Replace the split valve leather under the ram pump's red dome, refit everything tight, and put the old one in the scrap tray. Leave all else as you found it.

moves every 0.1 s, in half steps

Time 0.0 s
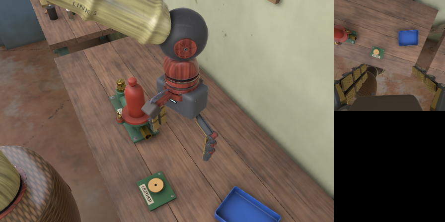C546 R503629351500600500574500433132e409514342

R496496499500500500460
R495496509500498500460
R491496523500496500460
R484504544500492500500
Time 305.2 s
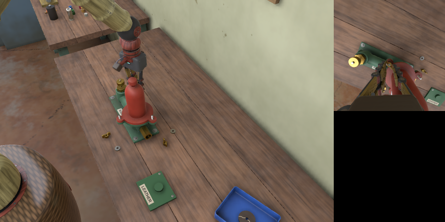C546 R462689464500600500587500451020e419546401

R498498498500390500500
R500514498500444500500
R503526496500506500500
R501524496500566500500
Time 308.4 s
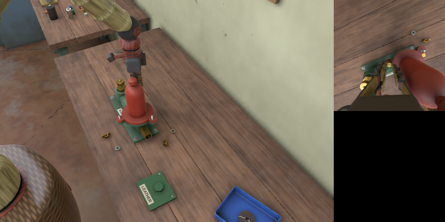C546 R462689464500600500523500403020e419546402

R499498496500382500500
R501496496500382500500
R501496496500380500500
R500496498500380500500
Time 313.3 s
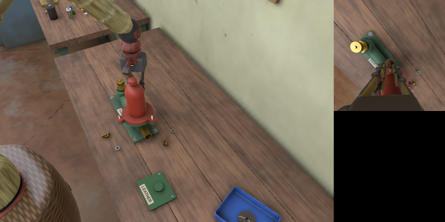C546 R462692464500600500598500481020e420548403

R500508498500600500500
R500496498500616500500
R501496496500620500500
R501496496500620500500
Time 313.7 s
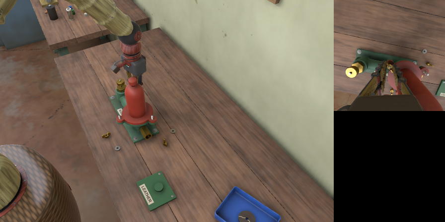C546 R462694464500600500559500419020e420548403

R501496494500620500500
R501496494500620500500
R499496494500620500500
R499496496500620500500
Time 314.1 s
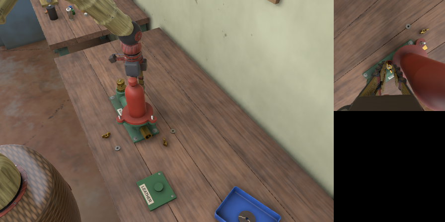C546 R463694464500600500479500402020e420548403

R499496496500620500500
R499496496500620500500
R499496496500620500500
R498498498500620500500
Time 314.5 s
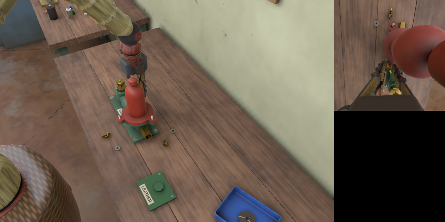C546 R462694464500600500413500450020e420548403

R500498498500620500500
R500498498500618500500
R499494496500608500500
R499480496500556500500
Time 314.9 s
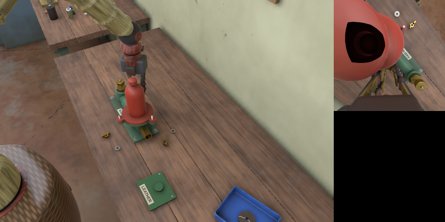C546 R463694464500600499404500529020e420548403

R499466496500494498500
R500470498502436498500
R500486498500400500500
R503498496500384500500
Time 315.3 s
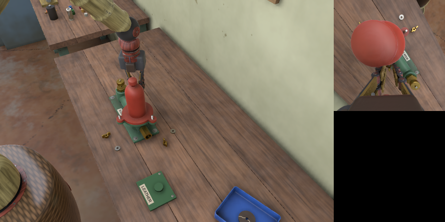C546 R462689464501600500400501498020e419546402

R502498498500380500500
R500496498500380500500
R498496498500380500500
R499496496500380500500
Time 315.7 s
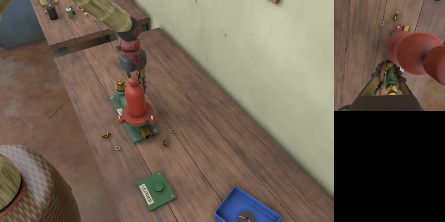C546 R462690464500600500434500425020e419546402

R501496496500380500500
R501496496500382500500
R500496498500382500500
R501498496500380500500
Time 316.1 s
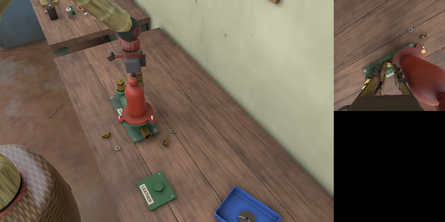C546 R462690464500600500512500401020e419546402

R500496498500380500500
R501496496500380500500
R498496498500380498500
R501498496500380498500
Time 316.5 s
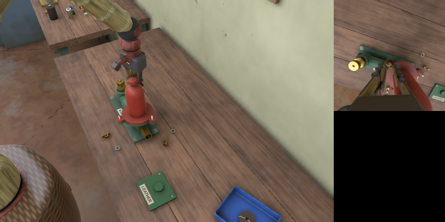C546 R462689464500600500582500442020e419546402

R498498498500388500500
R500496498500428500500
R500496498500470500500
hold
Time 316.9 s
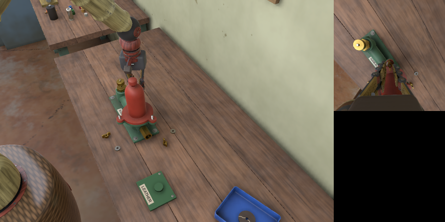C546 R462690464500600500600500492020e419546402

hold
hold
R501512496500516500500
R501526496500536500500
